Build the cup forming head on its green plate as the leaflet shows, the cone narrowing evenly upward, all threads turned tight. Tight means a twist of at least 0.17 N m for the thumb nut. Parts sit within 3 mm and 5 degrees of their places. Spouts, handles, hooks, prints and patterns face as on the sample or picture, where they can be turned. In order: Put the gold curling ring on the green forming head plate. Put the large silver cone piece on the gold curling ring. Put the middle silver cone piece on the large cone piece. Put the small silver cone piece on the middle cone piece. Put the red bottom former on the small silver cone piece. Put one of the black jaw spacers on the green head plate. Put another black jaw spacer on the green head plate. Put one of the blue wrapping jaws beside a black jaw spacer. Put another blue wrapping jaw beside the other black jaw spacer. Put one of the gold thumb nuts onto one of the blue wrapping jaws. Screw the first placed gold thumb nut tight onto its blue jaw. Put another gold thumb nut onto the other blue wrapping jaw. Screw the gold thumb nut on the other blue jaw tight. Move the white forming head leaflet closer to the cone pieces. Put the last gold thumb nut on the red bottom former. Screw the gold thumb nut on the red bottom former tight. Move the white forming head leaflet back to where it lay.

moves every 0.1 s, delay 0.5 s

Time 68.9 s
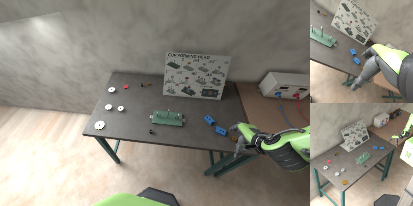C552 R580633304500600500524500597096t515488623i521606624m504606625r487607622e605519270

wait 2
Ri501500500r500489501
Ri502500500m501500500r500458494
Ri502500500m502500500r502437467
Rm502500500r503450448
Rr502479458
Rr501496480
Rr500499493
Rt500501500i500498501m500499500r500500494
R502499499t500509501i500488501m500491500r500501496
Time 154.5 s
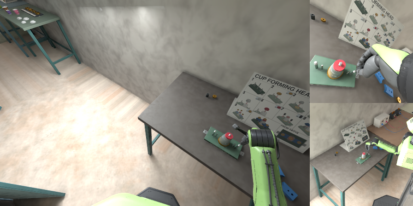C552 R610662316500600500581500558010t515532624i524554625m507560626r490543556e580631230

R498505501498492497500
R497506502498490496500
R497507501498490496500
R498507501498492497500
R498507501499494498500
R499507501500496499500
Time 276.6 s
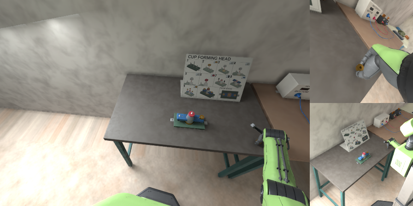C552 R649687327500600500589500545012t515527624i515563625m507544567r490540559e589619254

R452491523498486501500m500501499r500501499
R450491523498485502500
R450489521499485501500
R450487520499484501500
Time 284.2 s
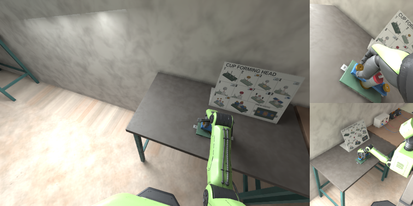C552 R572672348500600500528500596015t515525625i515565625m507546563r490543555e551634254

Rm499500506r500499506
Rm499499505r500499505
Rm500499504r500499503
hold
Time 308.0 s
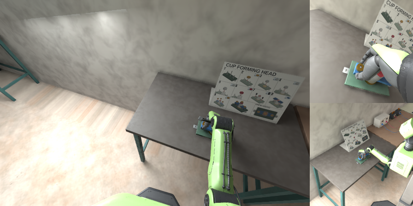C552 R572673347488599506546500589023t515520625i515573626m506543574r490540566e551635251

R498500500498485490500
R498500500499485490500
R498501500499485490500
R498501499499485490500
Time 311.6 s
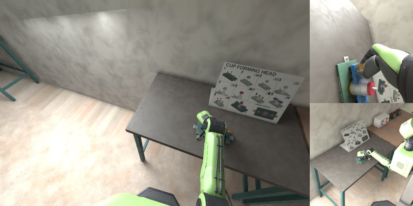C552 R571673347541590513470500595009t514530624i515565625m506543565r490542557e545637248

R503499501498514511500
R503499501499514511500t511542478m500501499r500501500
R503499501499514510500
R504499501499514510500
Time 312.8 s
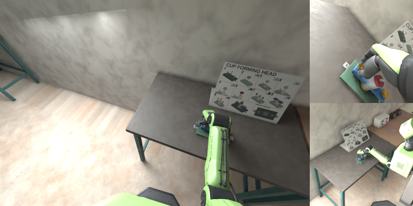C552 R571673348508600499515500599010t510530624i516564625m506545562r490543556e549635253

hold
Rt507524492i503477492
R503500499t498500500i501500500
R503500499t497499500i500501500
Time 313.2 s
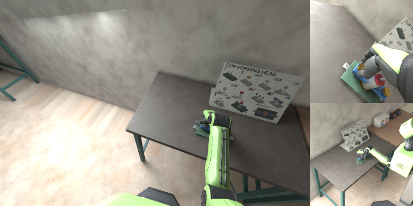C552 R571673348506600499518500598010t511530624i516564625m506545562r490543556e550635254

Rt498498500i500503500
Rt499497499i500503499
Rt501491499i500507499m500499503r500499502
Rt502492500i499508500m500498507r500499505
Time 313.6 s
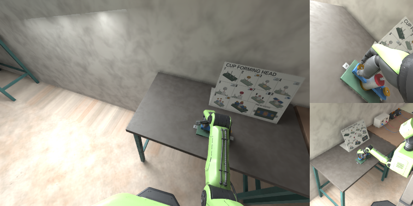C552 R571673348506600499518500598011t513529624i516565626m506545562r490543556e550635253

Rt503495500i499505500m500498508r500499505
R500500500t502500500i499500500m500499507r500499505
Rm500500505r500499504
Rr500498504
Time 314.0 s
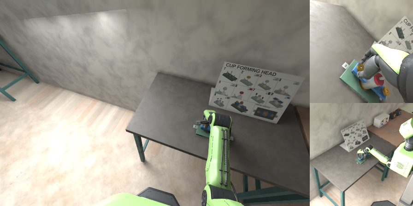C552 R571673348506600499518500598018t511524624i516570625m506545563r490543557e550635253

Rm500501502
hold
R500500500500499499500m500500501r500500501
R500500500500497498500
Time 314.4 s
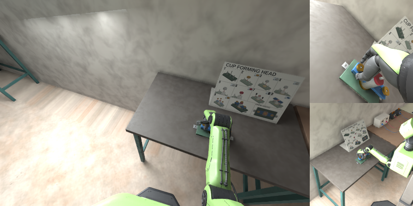C552 R571673347506600499518500598023t514520624i515574625m506543572r490542563e550635253

R499500500500495497500
R499500500499493495500
R499500500499491494500
R499500500499490493500
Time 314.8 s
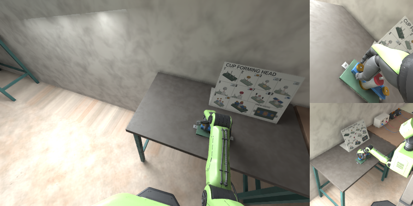C552 R571673348507600499518500598023t514520624i515573625m506544574r490540566e550635253

R499500500500491494500
R499500499500494495500
R499500499500496497500
hold
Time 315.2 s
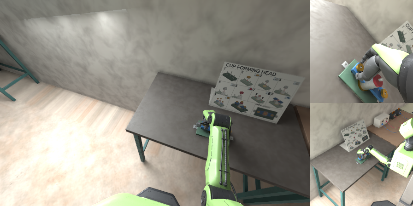C552 R572673348513599499508500600023t514520624i515573625m506543574r490540566e549635253

hold
Rt501503500i500497500
Rt501504500i500496500
hold
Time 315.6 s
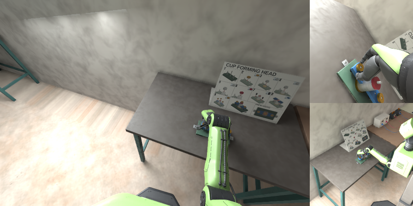C552 R572673347520598500498500600023t514520624i515573625m506543574r490540566e549635253

Rt500503500i499496500
hold
Rt500503500i500496500
Ri500495500
R500500500t500503500i501500500
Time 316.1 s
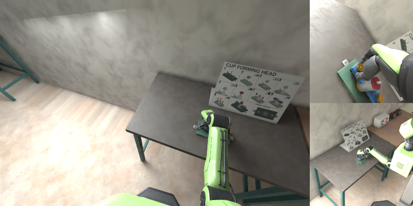C552 R572673347520598500498500600019t515523624i515571625m506543574r490540566e549635253

Rt500503501i500501500
Rt500505499i501492498
Rt502521493i503475492m500500497r500500498
Rt504536484i507462483r500500497
Rt505540480i508459478m500500497r500500497
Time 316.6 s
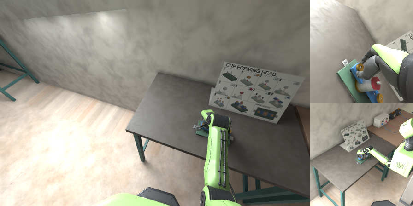C552 R572673347520598500498500600014t515527624i515568626m506543574r490540566e549635253

Rt506540480i509459478m500500497r500500497
Rm500500497r500500497
Rm500500497r500500497
Rm500500497r500500497
hold
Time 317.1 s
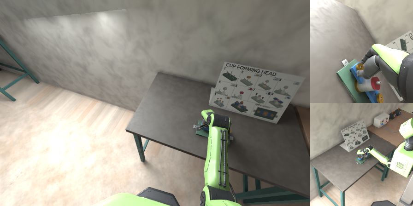C552 R572673347521598500498500600009t515530624i515565625m506543571r490540563e548635253

R499500500500502502500m500500497r500501497
R499500500500504503500
R499500500500506504500
R500500500500508506500m500501498r500501499
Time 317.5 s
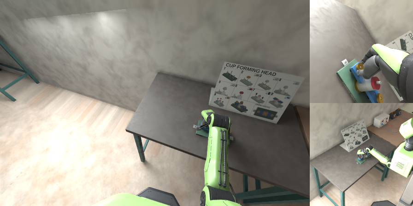C552 R572673347521598500498500600009t515530624i515565625m507543568r490540560e549635253

R500500500500510507500
R501500500501512508500
R501500500501511508500
R501500500501510507500
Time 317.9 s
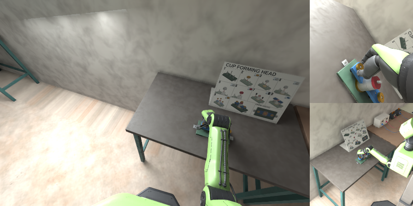C552 R572673347517599500503500600009t514530624i515565625m507543565r490541557e549635253

R501500500501507505500
R501500500500505503500t513539480r500501499
R501500500500503502500
hold
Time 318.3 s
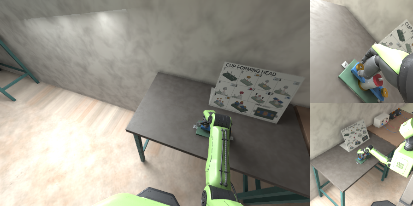C552 R572673347507600499518500598009t510531623i515565625m507544563r490542556e550635253

hold
R501500500
hold
hold
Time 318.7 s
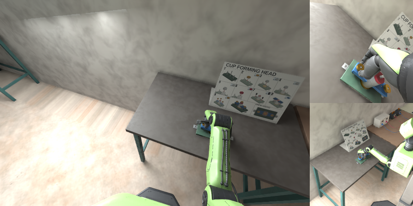C552 R571673348502600500525500597009t509530623i515565625m507544563r490543556e550635253

Rt512540480
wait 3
R501500500500502501500
R502500500501504502500t513540479i509460479
R502500499501507504500
R502500499501509505500
R502501499502511507500
R502500499503512507500
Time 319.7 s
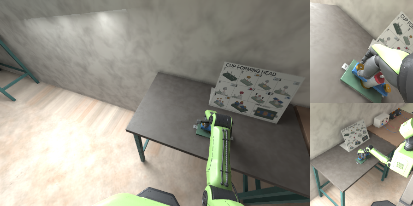C552 R572673348501600500526500597010t512530624i515565625m507544563r490543555e550635253

R502500499503511507500
R502501499503510506500
R502501499502508504500t517540479
R503500499501505503500
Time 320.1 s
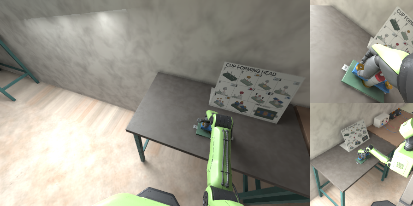C552 R572673347494600502537500593009t511530623i515565625m507544563r490543555e551635252

R502501499501503502500
hold
R502500499500501500500
hold
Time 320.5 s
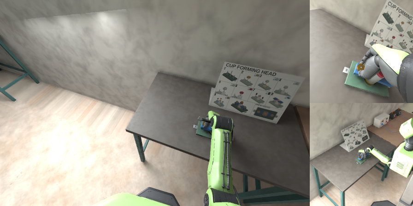C552 R571673348487599507548500588009t509531623i515565625m507544563r490543555e551635251

hold
Rt510522493i503478493
Rt499500500i500500501
Rt500499500i500502500
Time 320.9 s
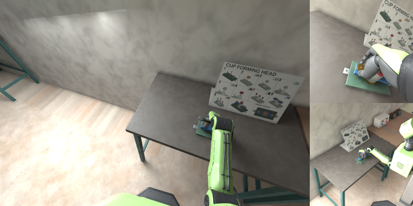C552 R572673347485599509550500587009t510531623i515565625m507544563r490543555e551635250

Rt500498500i500502500
Rt501497499i500503499
Rt502491500i500507500m500499503r500499503
Rt504492501i500507500m500500506r500498506
Rt504495501i500503500m500499507r500497507
Rt503499501i500499500m500500506r500498506
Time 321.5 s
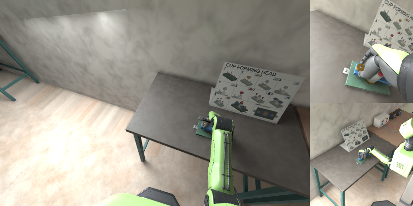C552 R572673347485599509551500586013t509528624i515568626m507544563r490543555e552635250

Rt502500500m500500505r500500504
Rr500500503
Rt501500500
Rm500500501
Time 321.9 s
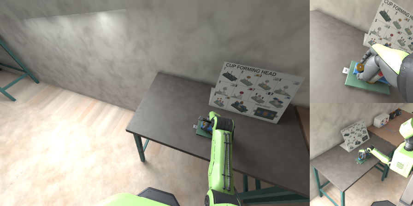C552 R572673347485599509551500586024t513520624i515575625m507544569r490541561e552635250

hold
hold
hold
hold
R499500500
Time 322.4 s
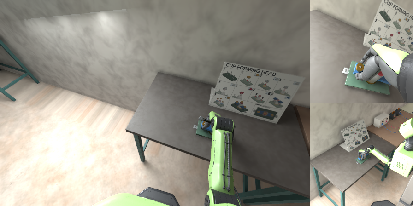C552 R572673347485599509551500586023t515520624i515573625m507543574r490540566e552635250

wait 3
R499500500499498499500
R499500501498496497500
R499500501498493495500
R499500501497490494500
R499500501496488492500
R498499501496486491500
R498500501497485491500
R498500501498485490500
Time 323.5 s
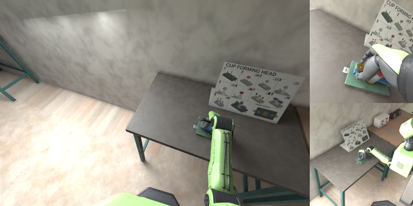C552 R572673347488599506546500589023t515520624i515573625m507543574r490540566e551635251

R498500500498485490500
R498500500498485490500
R498500500499487491500
R498500500499489492500
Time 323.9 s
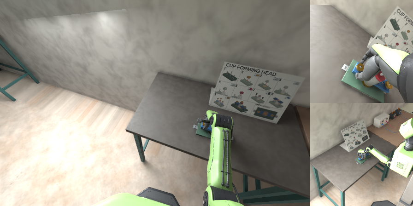C552 R572673347500600500528500596023t515520624i515573625m507543574r490540566e551635253

R499500499499492494500
R499500499500494496500
hold
hold
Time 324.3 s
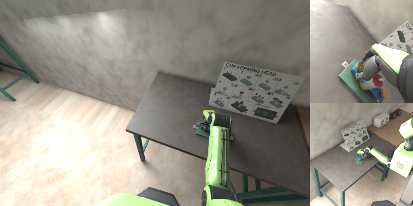C552 R572673348514599499507500600023t515520624i515573625m507543574r490540566e549635253

hold
R500500501t500505500i500495500
hold
Ri500495500
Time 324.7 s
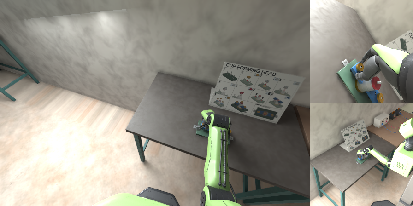C552 R572673347520598500498500600023t515520624i515573625m507543574r490540566e549635253

Rt500504500i500494500
Rt500504500i500499500
Rt500504500
Rt500505499i501491498
Rt502515495i503480494m500500497r500501498
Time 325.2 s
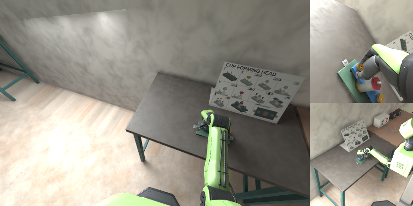C552 R572673347520598500498500600017t515524624i515569626m507543574r490540566e549635253

Rt502519493i504476492r500500497
Rt502519494i503479493m500500497r500500497
Rt502520494i503479493m500500497r500500497
Rt502519494m500500497r500500497
Rm500500497r500500497
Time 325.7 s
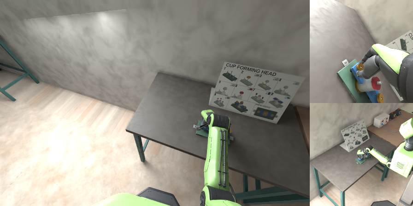C552 R572673348520598501498500600012t515528624i515567626m507544574r490540566e549635253

Rt503521493i503478492m500500497r500501497
Rt503524492i504475491m500500497r500501497
R500500499500501501500t503519494i504480493m500500497
R500500499500502502500m500500497r500501498
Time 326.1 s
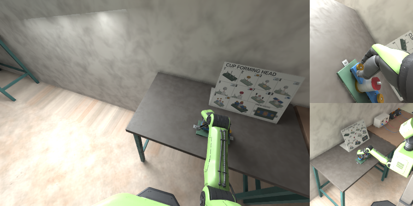C552 R571673348520598501498500600011t515529624i515565625m507544570r490540562e548635253

R501500499500505503500t503521493i503478492m500501498
R501500500500507505500t504525491i504473490r500501499
R501500500500509506500t505529488i505470487r500501499
R500500499500511508500t505531487i501470486
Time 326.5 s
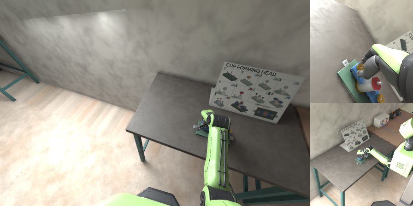C552 R571673348520598501498500600011t514529624i515565625m507544566r490541558e549635253

R501500499500511508500t507532487i496470486
R503500499500511507500t511533486i503469485r500500501
R505500499501509505500i504469485m500500501
R505499498501506504500t508534485i505468485
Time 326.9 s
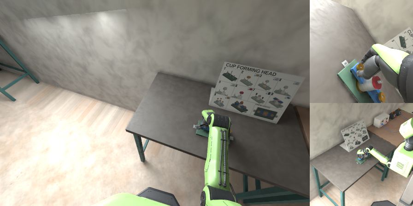C552 R572673348515599500506499600010t514529624i525563625m507545563r490542556e549635253

R506499498500504502500t508535484i506467484
hold
Rt508536483i506465482
Rt508537482
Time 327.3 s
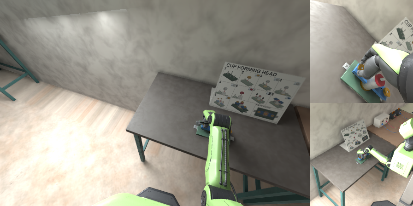C552 R571673347504600499521500598009t514530624i516563625m507545563r490543556e550635253

Rt509538481i507464481m500500499
Rt509539480i507463480
R505500498
Ri507462479r500500499
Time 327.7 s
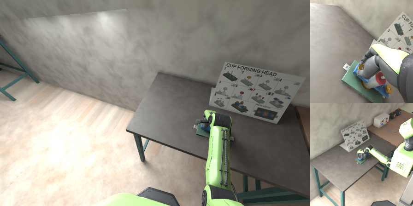C552 R571673347501600499525501597009t514530624i516563625m507545564r490543557e551635253

hold
Rt507530487i504470486
Rt502511497i501489497r500500501
Rt499499500i499501500r500500501
Rt500498500i499502500
Rt500497500i499502500
Rt500497500i500503500
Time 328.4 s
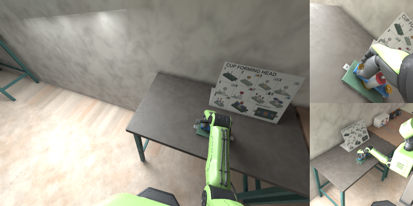C552 R571673348501600499525500597008t514531623i517563625m507545563r490543556e550635253

Rt500491500i499507500m500499505r500498504
Rt500493500i498508499m500500506r500499505
Rt500496501i498505500m499500506r500499505
Ri499500500m499500506r500499505
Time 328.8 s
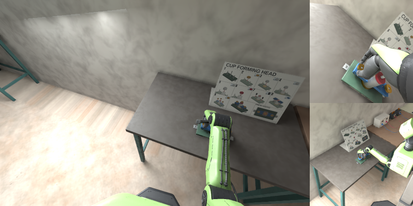C552 R571673348501600499525500597013t515528624i517567626m507545563r490543557e550635253

Rr500499504
Rm500500502r500499503
Rm500500502
hold
